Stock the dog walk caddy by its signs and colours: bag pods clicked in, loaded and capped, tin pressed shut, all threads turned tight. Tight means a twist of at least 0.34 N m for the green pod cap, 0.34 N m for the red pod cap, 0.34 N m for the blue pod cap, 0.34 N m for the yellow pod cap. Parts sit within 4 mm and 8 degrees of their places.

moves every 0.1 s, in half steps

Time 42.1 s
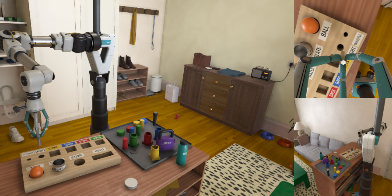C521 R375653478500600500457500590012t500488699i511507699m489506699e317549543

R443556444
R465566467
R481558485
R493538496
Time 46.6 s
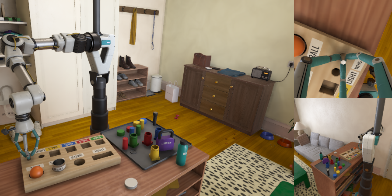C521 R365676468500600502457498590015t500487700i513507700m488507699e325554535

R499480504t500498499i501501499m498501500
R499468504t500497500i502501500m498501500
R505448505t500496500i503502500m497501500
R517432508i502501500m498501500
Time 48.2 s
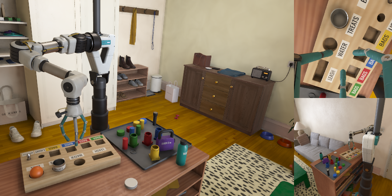C521 R422657481500600502457499590056t500465700i530517700m470517699e344559523

R646492536e606518459
R646492536e609518464
R645494538
R644492536498500500500
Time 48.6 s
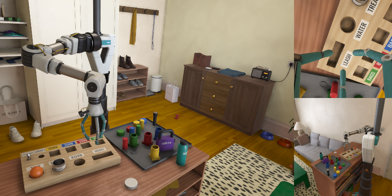C521 R446656486500600502457498590056t500465700i530517700m470517699e362562516

R646492536
R646492536
R646494536
R646494536e631512500
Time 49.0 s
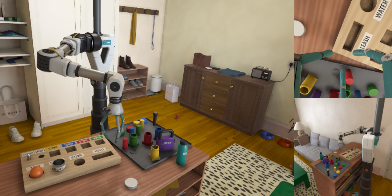C521 R466656490499600501457499590056t500465700i530517700m470517699e382565514

R646494536e636508507
R645494538
R643496538498500500500
R644500536
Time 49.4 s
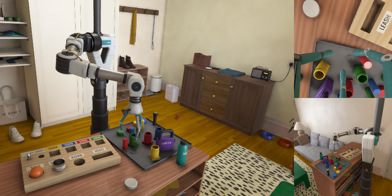C521 R493655496499600501457499590056t500465700i530517700m470517699e405566515

R644510536
R638522534
R616540531
R587552524
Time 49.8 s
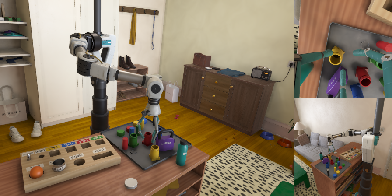C521 R516659501499600501457499590056t500465700i530517700m470517699e428570523

R552554516
R525544508
R507526504e511510513
hold
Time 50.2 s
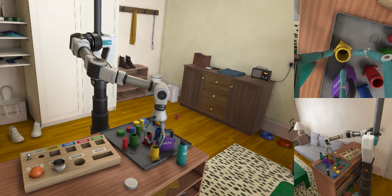C521 R522667503499600501457499590056t500465700i530517700m470517699e436574529

hold
R499498504498500500500
hold
hold
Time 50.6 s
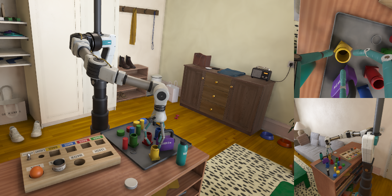C521 R522667503500600500457500590056t500465700i530517700m470517699e436574529

R500508502
R498518500
R498528501
R500528502t500503500i497499500m502499500
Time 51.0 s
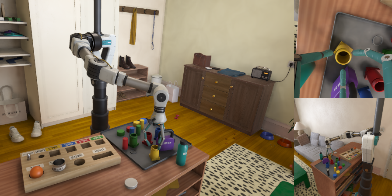C521 R522670502500600500457500590056t500465700i530517700m470517699e436575529

R500520502t500505500i495498500m504498500
Rt500505500i496497500m504498500
Rt500505500i496497500m504497500
Rt500505500i496497500m504497500
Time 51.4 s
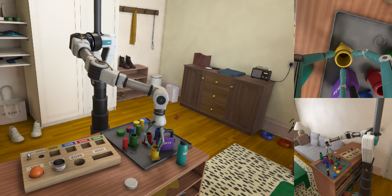C521 R522673502500600500457500590045t500471700i525514700m474515699e437577530

R499498504t500505500i495498500m504498500
Rt500505500i495498500m504498500
Rt500504499i495497499m505497499
Rt500511496i485491495m515491495
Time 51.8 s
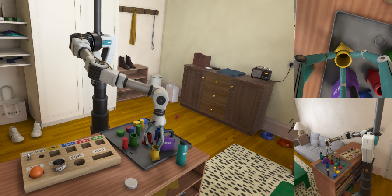C521 R522673502500600500457500590039t500475700i522513700m477513700e437577530

Rt500519493i476485490m525486490
R497498503t500520493i474484489m527485490
hold
R496498501
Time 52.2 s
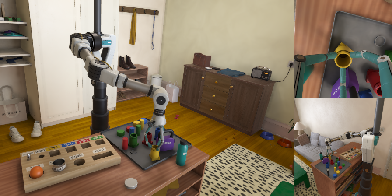C521 R522673502500600500457500590036t500477698i521512699m478513699e437577530

hold
hold
hold
R499486504
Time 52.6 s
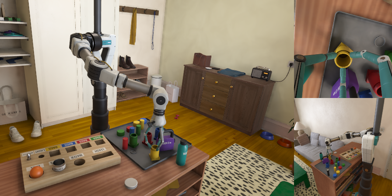C521 R522673502500600500457500590036t500477698i521512699m478513699e437577530

R495472503
R479452501
R453438497500498500500
R418434491500496500500
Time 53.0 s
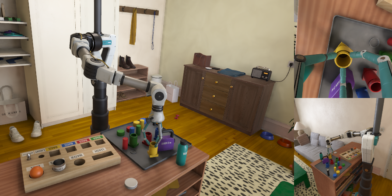C521 R518666502500600500456500590036t500477698i521512699m478513699e432574527

R388440486500494500500e379464439
R364454483500494500500e358468442
R354466482500492500500e353472451
R350474483502492500500e351476463
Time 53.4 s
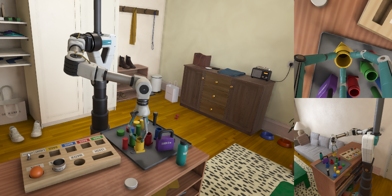C521 R500660499501600499454501589036t500477698i521512699m478513699e410569517

R350480483502492500500
R350482483501492502500
R350484483501492502500
R348484483501492502500
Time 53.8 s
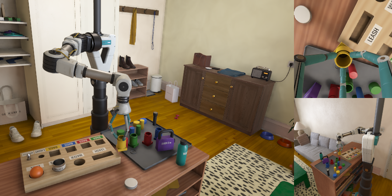C521 R473657495500600499449501586036t500477698i521512699m478513699e387566513

R348486483
R348484483500494500500
R350484483500492500500
R350484483500492500500
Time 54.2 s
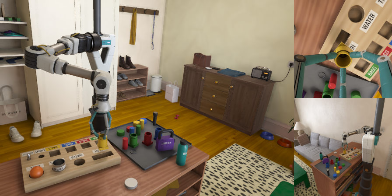C521 R448655492501600500446501584036t500477698i521512699m478513699e363562516

R350486483500492502500
R350486481500492502500t500518495i474484490
R350484481501492502500
R350486481501492502500
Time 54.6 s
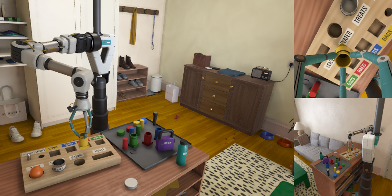C521 R427653489500600499443501582036t500477698i521512699m478513699e343558523

R348490483
R350500483500494500500
R356510483500494500500
R378528486500494500500e438484547
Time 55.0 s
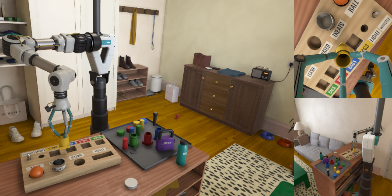C521 R400654485500600500439500579036t500477698i521512699m478513699e327553533

R406542490500494502500e460494530
R444546495
R472540497
R489524502
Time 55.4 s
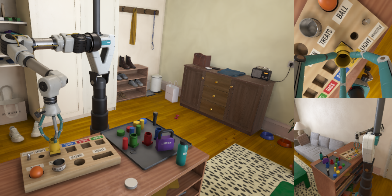C521 R390660484500600500438500578036t500477698i521512699m478513699e323553537

R497512503
hold
hold
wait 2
Rm527486489
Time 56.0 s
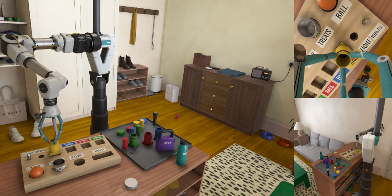C521 R390662484499600500438500578036t500477698i521512699m478513699e323553537

R501496502
hold
hold
R501498502
R501500502500498500500
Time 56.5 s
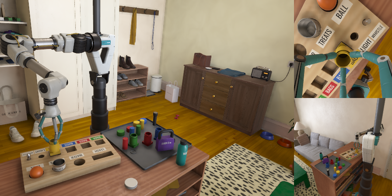C521 R390662484499600500438500578035t500477698i521512699m479513699e323553536

R501504502501496502500
R501508502
R501510502
R501510502t500518495i473485489m526485490
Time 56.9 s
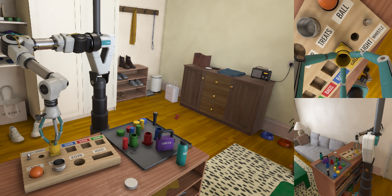C521 R390664484498600501436498577035t500477698i521512699m479513699e324553535

R499510504
R499510504
R500512502
R500512502
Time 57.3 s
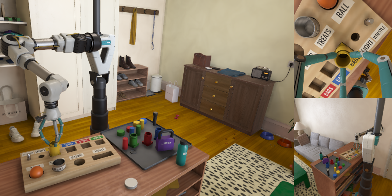C521 R390666484498600501436498577036t500477699i521512699m478513699e325554535

R500510502
R500510502
R501510502
R501508502
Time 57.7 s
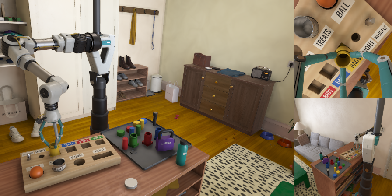C521 R390668484498600501436498577036t500477699i521512699m478513699e326554534

R501506502
hold
hold
hold
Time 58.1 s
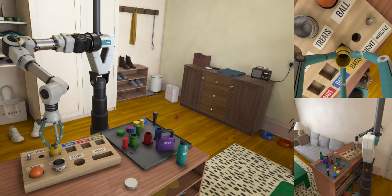C521 R390669484498600501436498577035t500477699i521512699m478513699e326554534

R500504502
R500510502
R500516502
R499520504
R499524504
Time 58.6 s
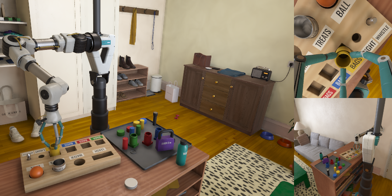C521 R390670484498600501436498577035t500478698i521513699m478514698e327555534

R501526502t500516496
R500526502500500500500t500518495i474484491m525484492
hold
R500518500
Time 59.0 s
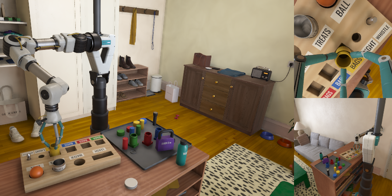C521 R390670484498600500436499577035t500478698i522513698m479514698e327555534

R500510500
R500502500
R500494502
R500494502
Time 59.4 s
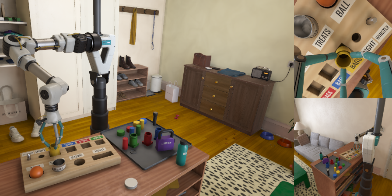C521 R390669484498600501436499577036t500478698i521513699m478514698e326555534

hold
hold
hold
R501496502t500509497i487492496m513492496
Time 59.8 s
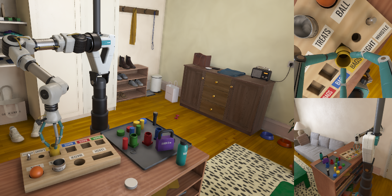C521 R390669484498600501436498577036t500478698i521513699m478514699e326554534

R501494502t500501500i499500500m500500501
Rt500499500i501500500m499500500
R501490502t500498500i501500500m499500500
R500482502t500498500i501500500m499500500
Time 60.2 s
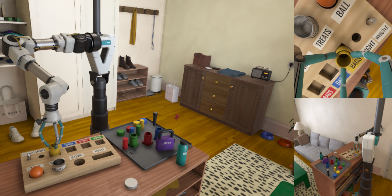C521 R390669484498600501436498577040t500476698i523515699m476515699e326554534

R503470505t500500499i499499500m501499500
R514452511t500494500i504502499m496502499
R534438522t500492501i506503500m494503500
R565436538t500492501m495502500
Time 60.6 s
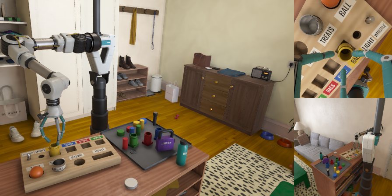C521 R392663485499600500436499577050t500470698i527516699m472517699e325553535

R594444553t500496501
R619458563i501500500
R630472569i501500500
R633484572
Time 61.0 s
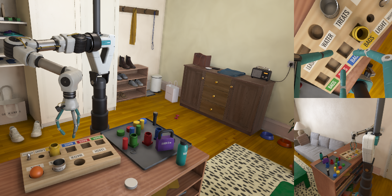C521 R412655495498600500436499577056t500466699i529517699m470517699e331555531

R635492573500500498500e577522450
R633496572e587522453
R635496573e595516453
R635496573e605520455
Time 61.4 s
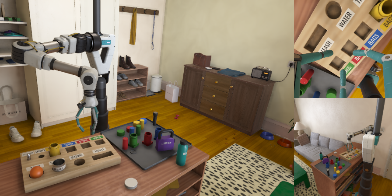C521 R434655506499600500436499577056t500466699i530517699m470517699e345559522

R635496573
R635496573
R633496572
R635496573
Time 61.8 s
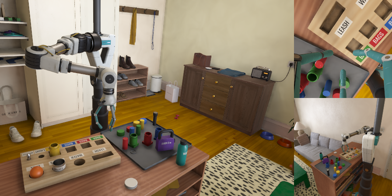C521 R456654517499600500436499577056t500466699i530517699m470517699e364563516

R634496575499500498500
R634498575e627518491
R634496575e632514498
R633496572e636510505
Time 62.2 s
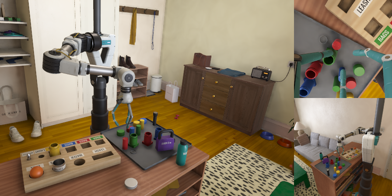C521 R478654528499600500436500577056t500466699i530517699m470517699e386566514

R633496572
R633496572
R635498573
R635500573
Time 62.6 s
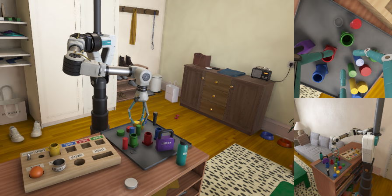C521 R500654539499600500436500577056t500466699i530517699m470517699e410568517

R635504573
R633512572
R627524571e620518565
R607542560e598522562
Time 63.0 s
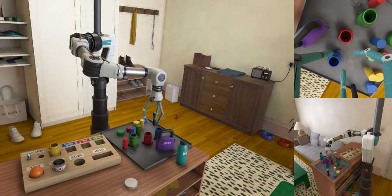C521 R521657550499600500436499577056t500466699i530517699m470517699e432571526

R582554546
R550554530
R525544516
R509528506
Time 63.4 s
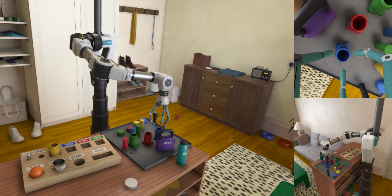C521 R530666555499600500436499577056t500466699i530517699m470517699e442575533

hold
R500502502
R499498504500500498500
hold
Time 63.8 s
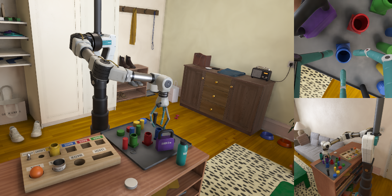C521 R530667555500600500436500577056t500466699i530517699m470517699e442576534

hold
R500508502
R497520503
R497530503
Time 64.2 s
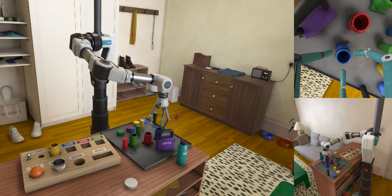C521 R530668555500600500436500577056t500466699i530517699m470517699e442577534

R499530504t500503500i498499500m502499500
R500522502t500505500i496497500m504497500
R500512502t500505500
R500504502t500505500i496497500m504498500
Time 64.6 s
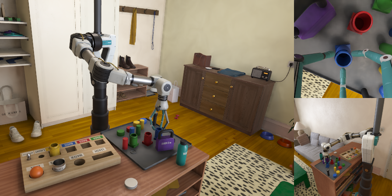C521 R530672555500600500436500577047t500471699i526515699m474515699e442579535

Rt500505500i496498500m504498500
Rt500505500i496498500m504498500
Rt500505500i496498500m504498500
Rt500503499i496498499m504497499
Rt500510497i486492496m514491496
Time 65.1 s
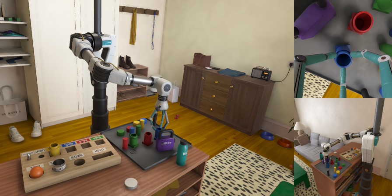C521 R530673555500600500436500577039t500476700i523513700m477514700e442580535

Rt500518494i476486491m523486491
Rt500520493i474485490m526485490
R499498504
hold
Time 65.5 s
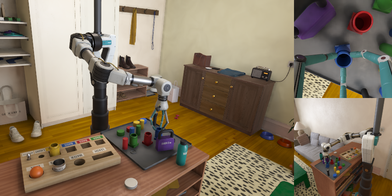C521 R530673555500600500436500577035t500478698i522513699m479513699e442580535

hold
R497488503
R498472501
R494444499
R485418494498502500500
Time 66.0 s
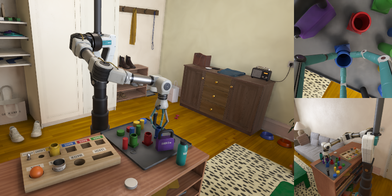C521 R530669555500600500436500577035t500478698i522513699m479513699e442578534

R464396485498506500500e460446460
R438390473500512500500
R411402459500516500500
R389424447500520502500
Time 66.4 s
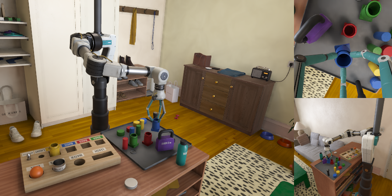C521 R522653551501600500440501580035t500478698i522513699m479513699e433570526

R374452442501522502500
R369472438501524502500t500517495i474485490m525484490
R365488437502524500500e363486455
R363496437500524502500
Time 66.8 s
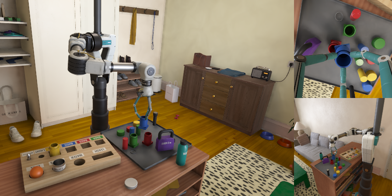C521 R501647541501600500451500587035t500478698i522513699m479513699e412567517

R363500437500524502500
R363500437500524502500
R363502437500524500500
R363502437500524500500
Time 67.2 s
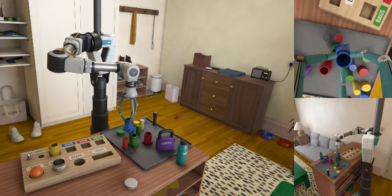C521 R479648530501600500463501593035t500478698i522513699m479513699e388565513

R363502437500524502500
R363502437500524502500
R365500437500524502500
R365502437500524502500
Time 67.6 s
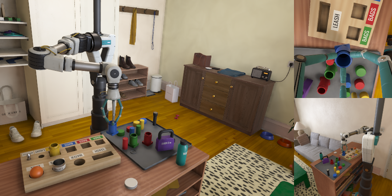C521 R456649519501600500476500597035t500478698i522513699m479513699e365563516

R365500437500524502500
R363502437500524502500
R363504437500524500500
R363508437500524500500
